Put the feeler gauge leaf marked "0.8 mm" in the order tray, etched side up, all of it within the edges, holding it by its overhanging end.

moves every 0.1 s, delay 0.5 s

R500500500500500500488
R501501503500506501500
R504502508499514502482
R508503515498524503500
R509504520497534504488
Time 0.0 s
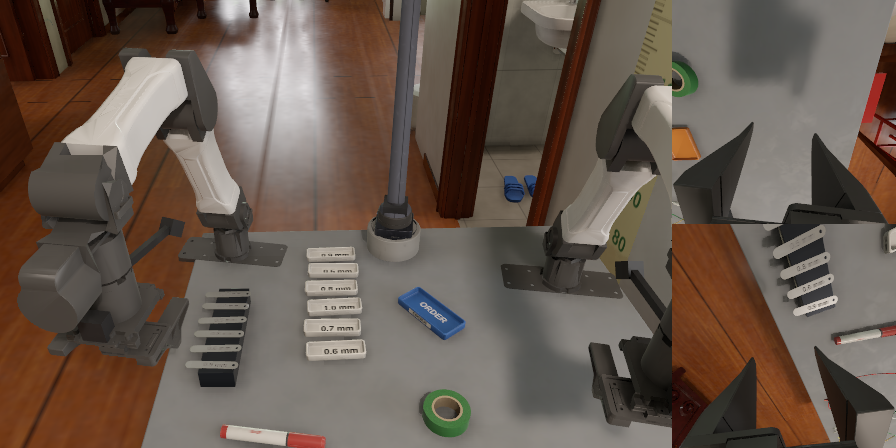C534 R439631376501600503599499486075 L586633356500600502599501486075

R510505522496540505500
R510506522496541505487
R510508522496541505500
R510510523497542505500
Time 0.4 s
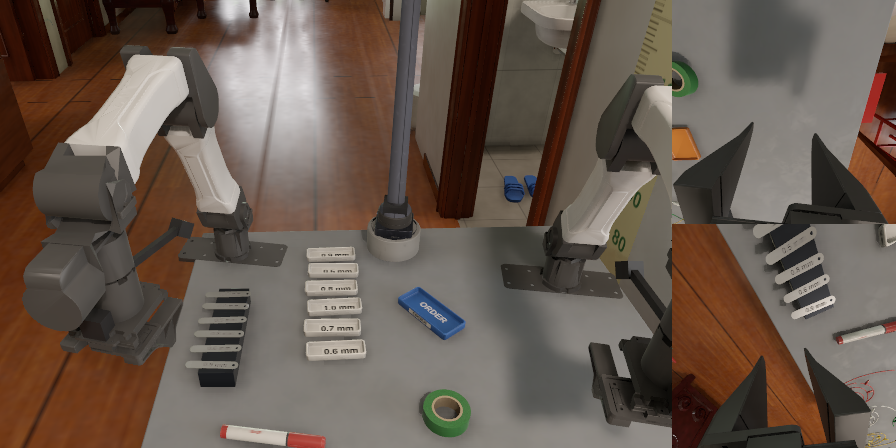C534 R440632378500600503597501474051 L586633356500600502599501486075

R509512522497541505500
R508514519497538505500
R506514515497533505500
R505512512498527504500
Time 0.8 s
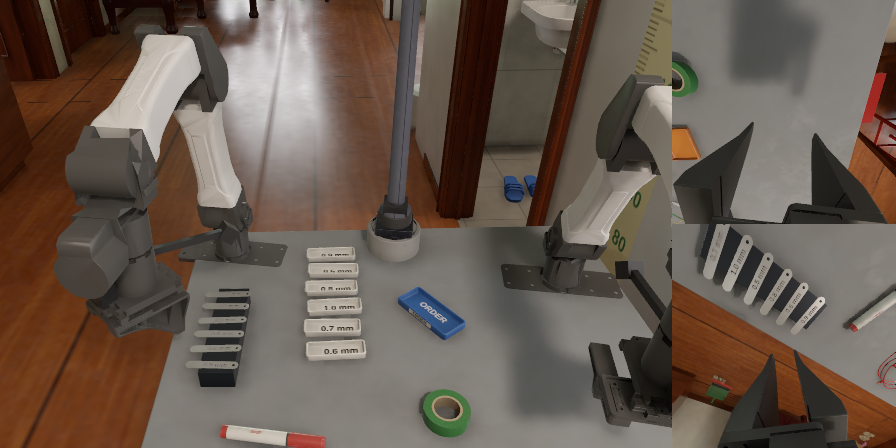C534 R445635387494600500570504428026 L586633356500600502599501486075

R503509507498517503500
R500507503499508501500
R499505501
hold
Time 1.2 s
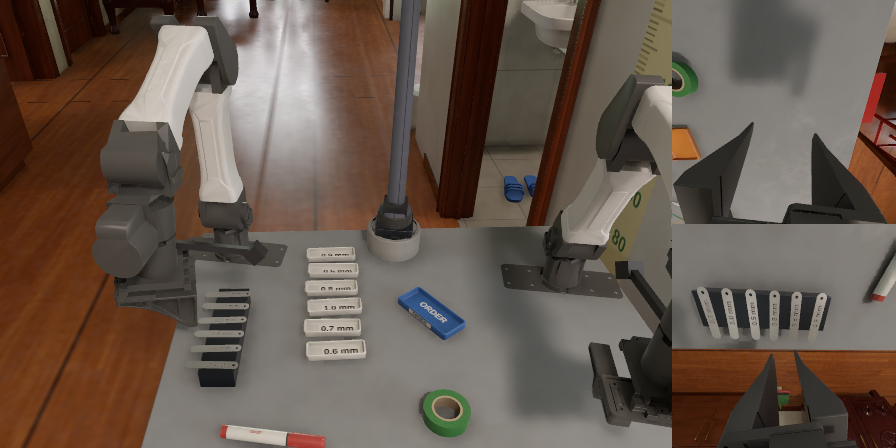C534 R448640395488599501521504402026 L586633356500600502599501486075

hold
hold
R499506501
R497511502
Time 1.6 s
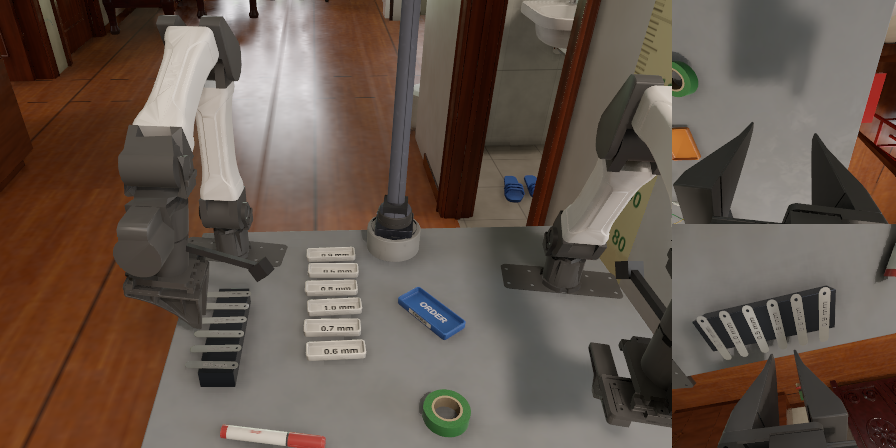C534 R449643398486599503501503400026 L586633356500600502599501486075

R497514502501500500500
R497515501
R498515501
R499513502
R499509501
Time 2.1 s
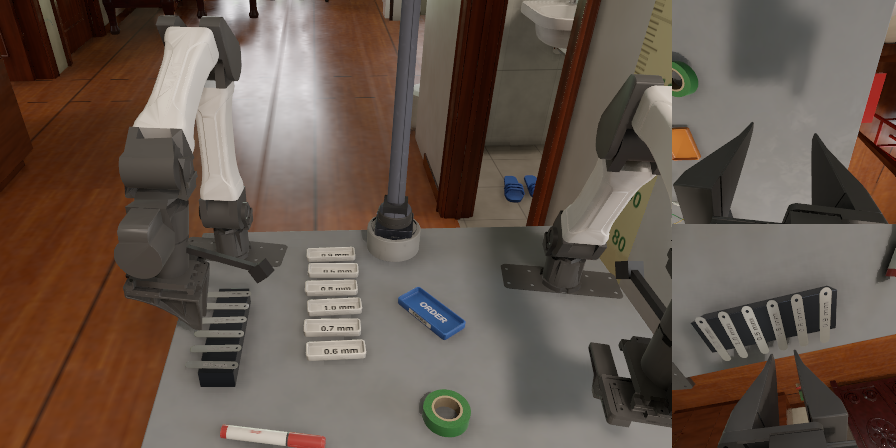C534 R449645398486599503501503400026 L586633356500600502599501486075

R498506500
R499504500
hold
hold
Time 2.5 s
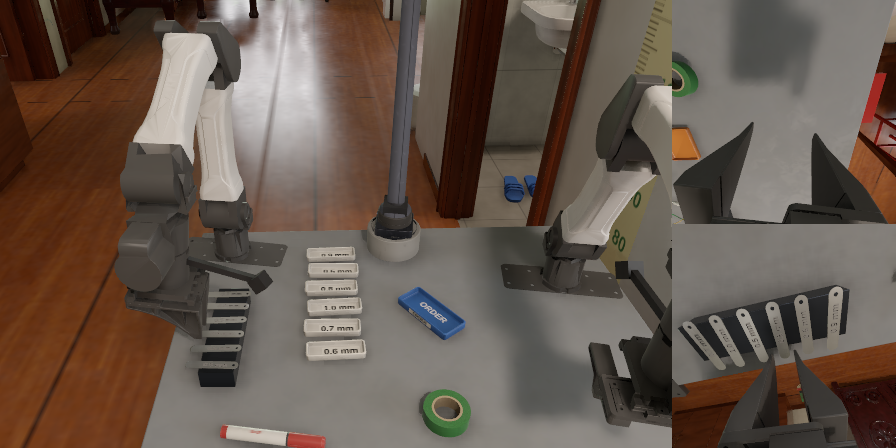C534 R448650398486599503501503400026 L586633356500600502599501486075

hold
R499502501501500500474
hold
hold
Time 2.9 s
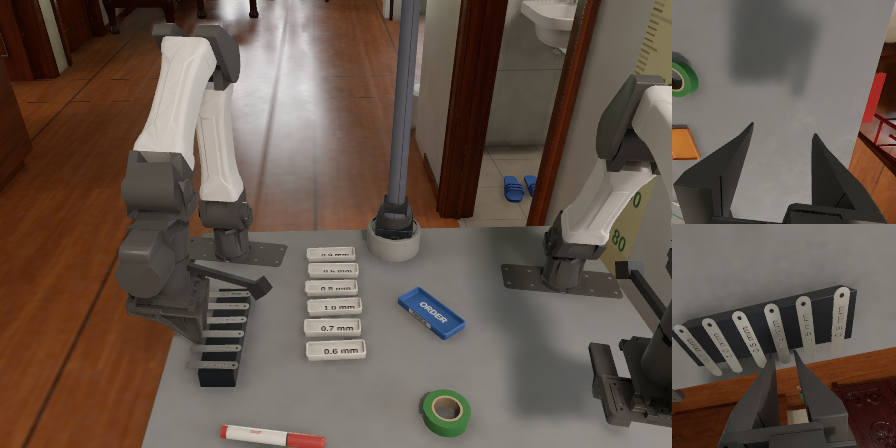C534 R448652398486599503501503400026 L586633356500600502599501486075

R500501500500500500500
hold
hold
R498494501
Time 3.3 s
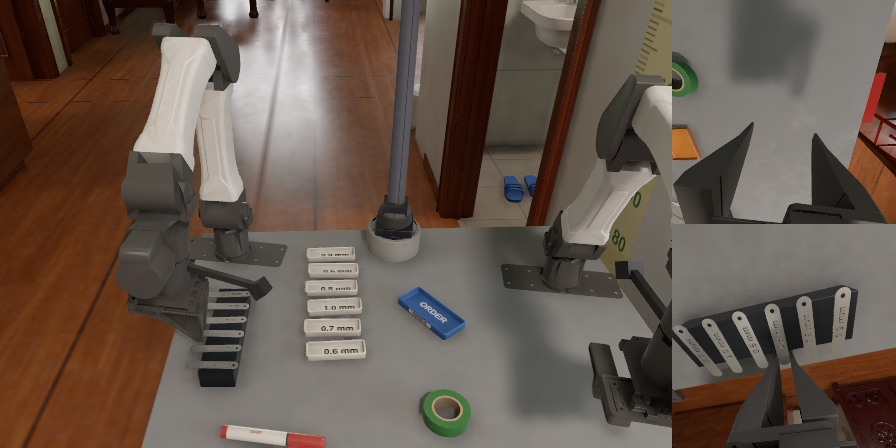C534 R448652399486599503501504400012 L586633356500600502599501486075

R500486501
R506479501500499500500
R513478500499496500500
R526481501498487500500
R536485502498477501500
R541488504498471501500
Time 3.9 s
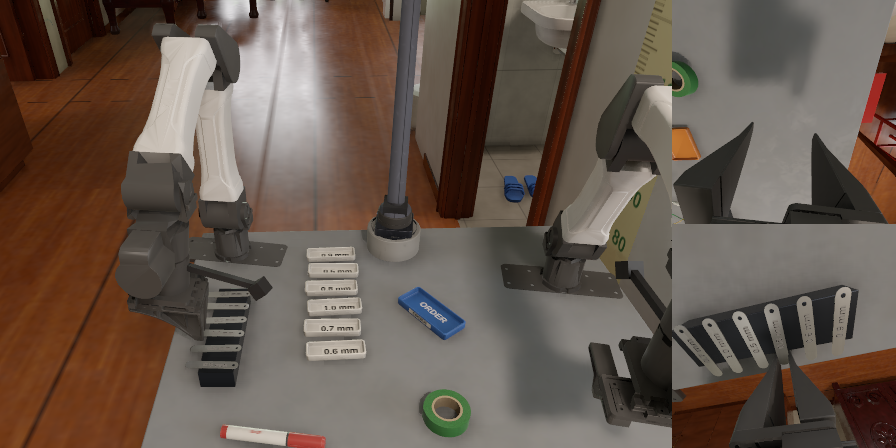C534 R448652399486599504501504400012 L586633356500600502599501486075

R542490505498470500500
R542493505498469500500
R542495505498469501500
R544498504498469501500
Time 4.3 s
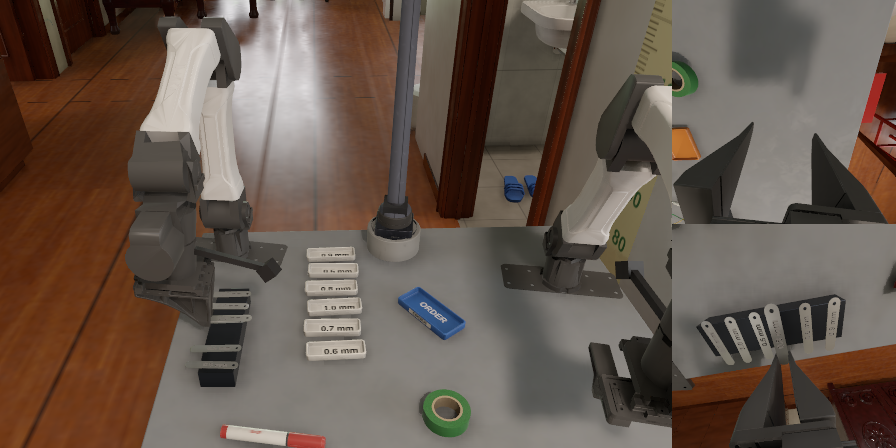C534 R453644399486599502509503400012 L586633356500600502599501486075

R545499502498470501500
R544500501498470501500
R545501500498469500500
R545502501498469500500
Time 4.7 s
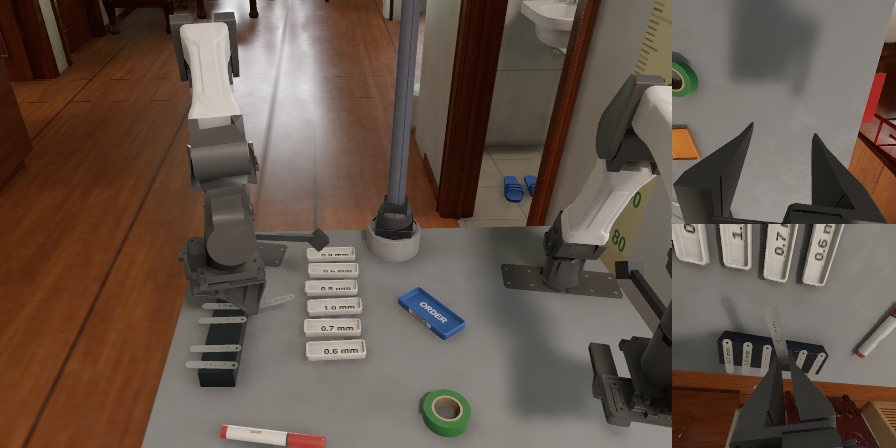C534 R470641401486599493548501412012 L586633356500600502599501486075

R545503502498469500500
R545503503498469500500
R544504503498469500500
R545504504498469500500
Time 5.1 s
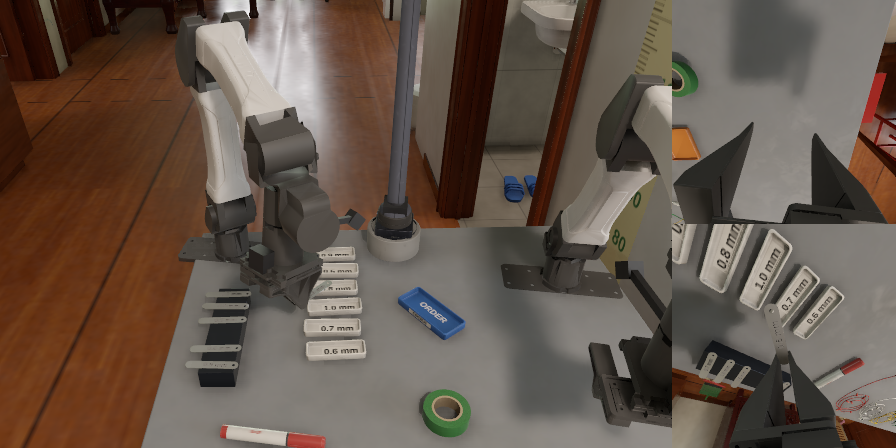C534 R487640403490598486580500440012 L586633356500600502599501486075

R546505504498469500500
R546504505498469500500
R545504505498470500500
R543506505498471500500
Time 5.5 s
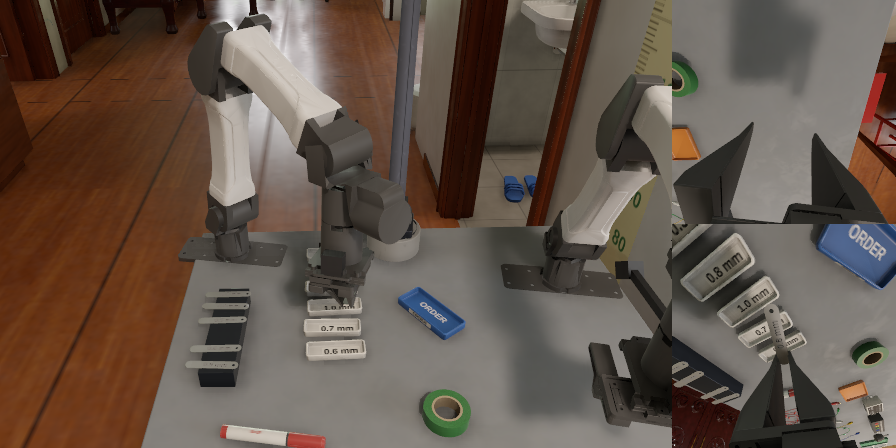C534 R505641404497598481598499479012 L586633356500600502599501486075

R541509505498473500500
R534510504499477500500
R526509503499482500500
R516508502499489500500
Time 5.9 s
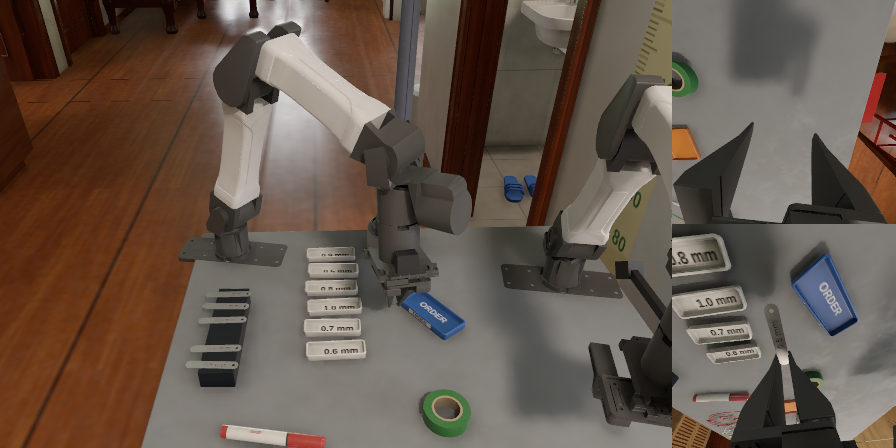C534 R522643406505598479598499521012 L586633356500600502599501486075

R508506500
R504504500
hold
hold
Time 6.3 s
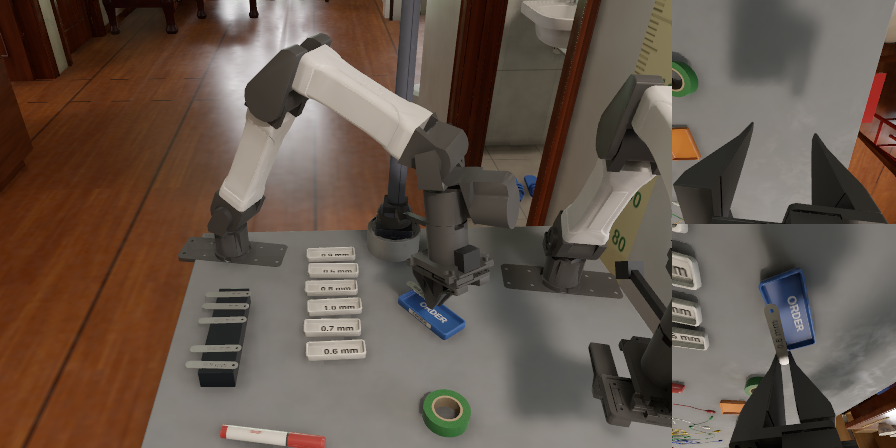C534 R537646408513597480584501555012 L586633356500600502599501486075

hold
R502506503
R503511505
R502515506
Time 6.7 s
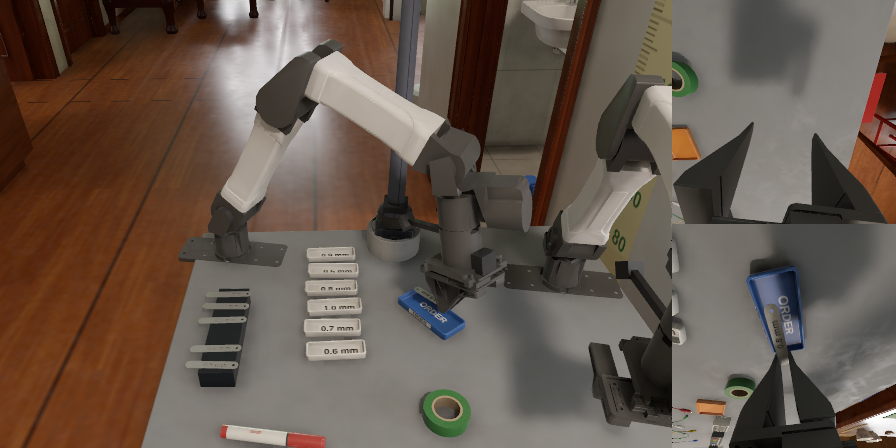C534 R541648408514597480578502562012 L586633356500600502599501486075

R501515504500499500500
R501513502
R501511501
R501509501
R500507501
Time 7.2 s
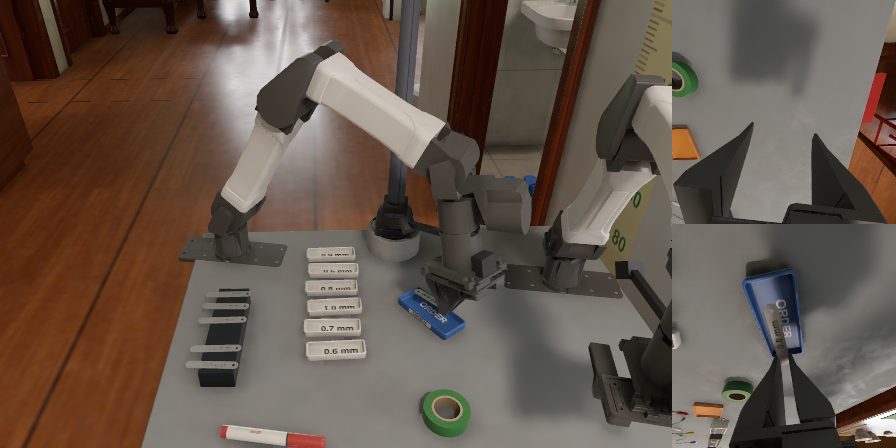C534 R541650409514597480578501562012 L586633356500600502599501486075

hold
hold
R501504501500500501510
R501504500500500501509
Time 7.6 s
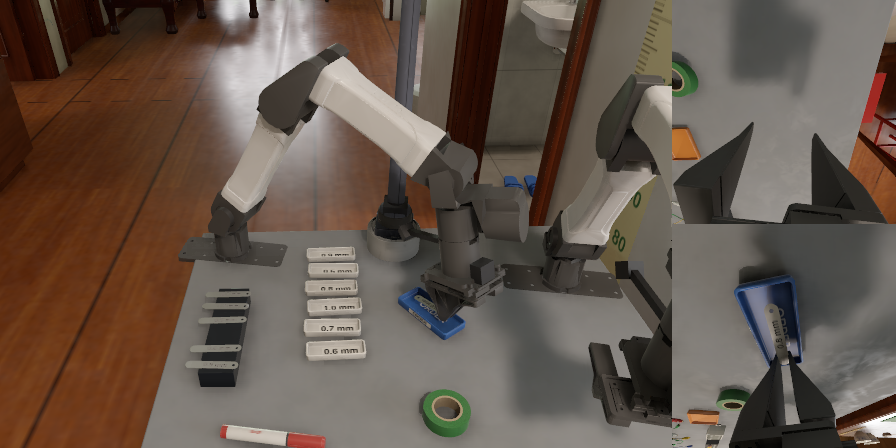C534 R542654410515597480578501563012 L586633356500600502599501486075

hold
hold
R501498501
R502489501
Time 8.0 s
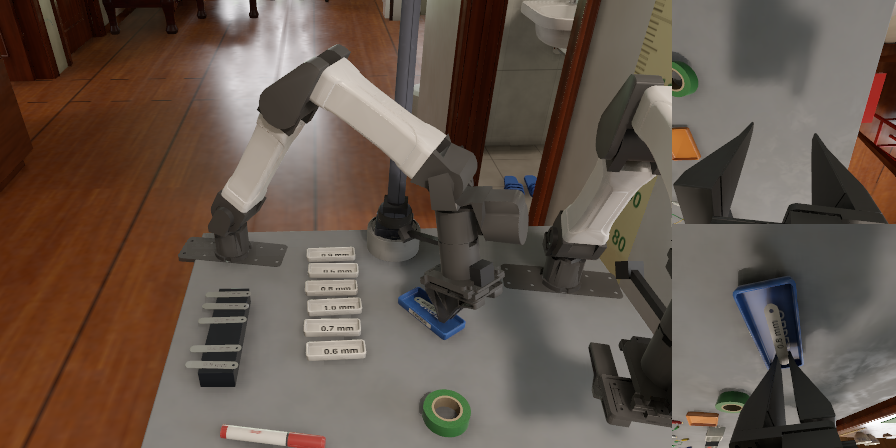C534 R542654410515597480578501563012 L586633356500600502599501486075

R502476500
R503460500
R502449500
R501448500
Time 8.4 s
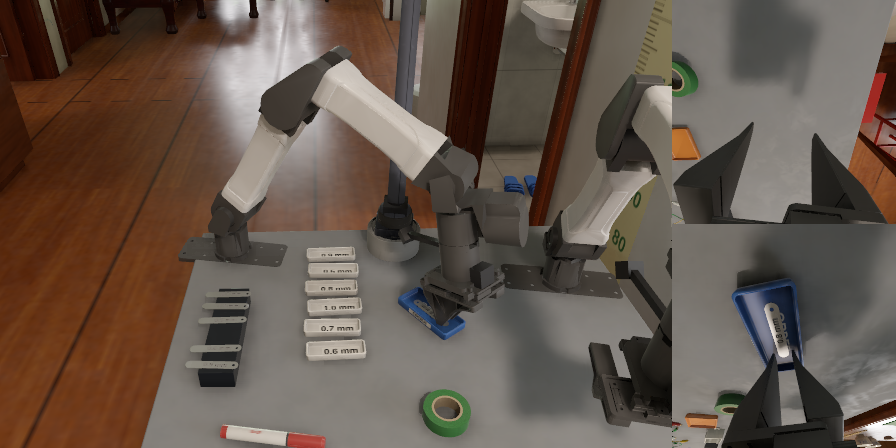C534 R542655410514597480578502563021 L586633356500600502599501486075

R499456500
R498472501
hold
hold
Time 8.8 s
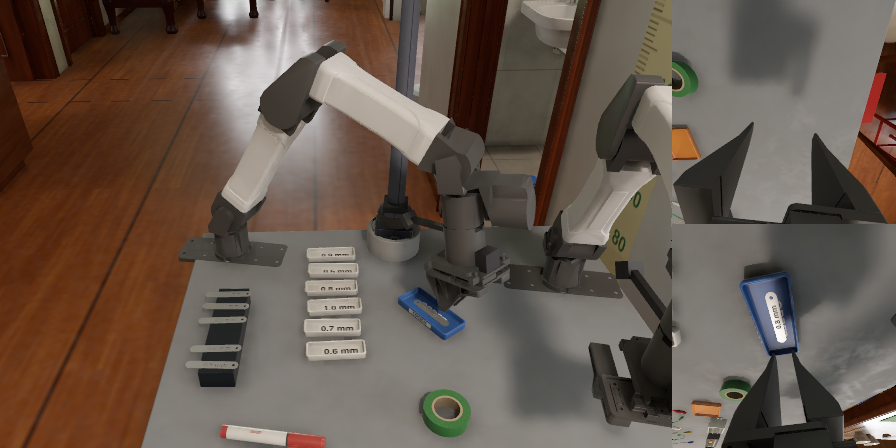C534 R542645410514597480578502563021 L586633356500600502599501486075

hold
hold
hold
R500495500
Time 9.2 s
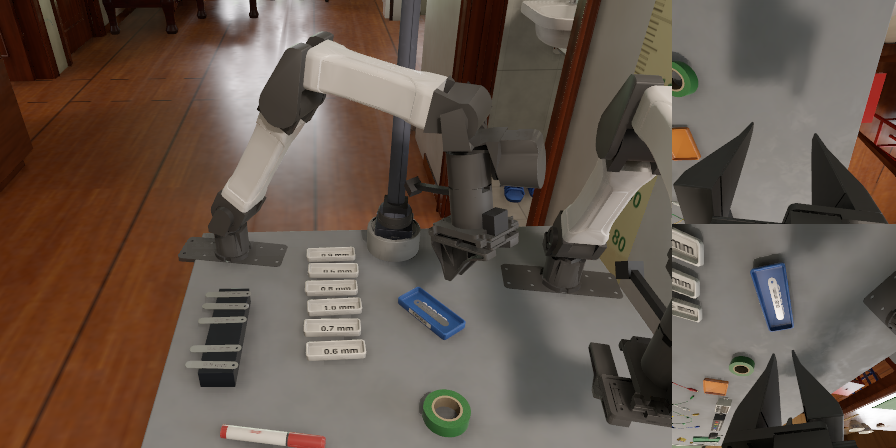C534 R542632410514597480578502563021 L586633356500600502599501486075

hold
hold
hold
hold
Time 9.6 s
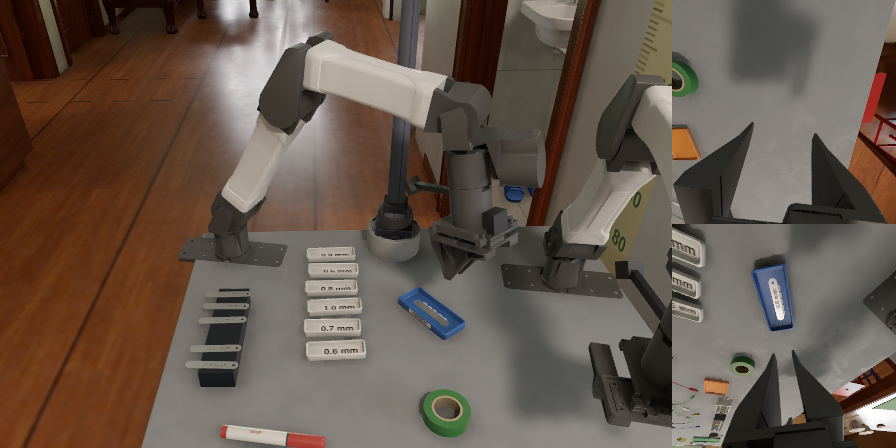C534 R542632410514597480578502563021 L586633356500600502599501486075

hold
hold
hold
hold
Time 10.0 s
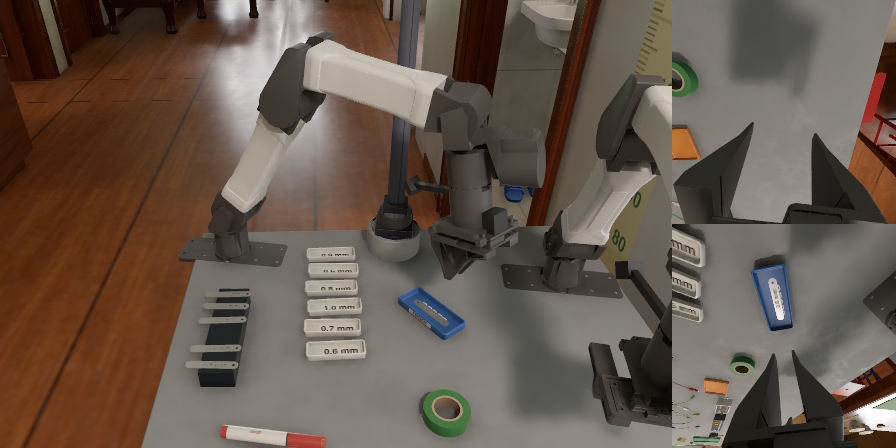C534 R542632410514597480578502563021 L586633356500600502599501486075

done
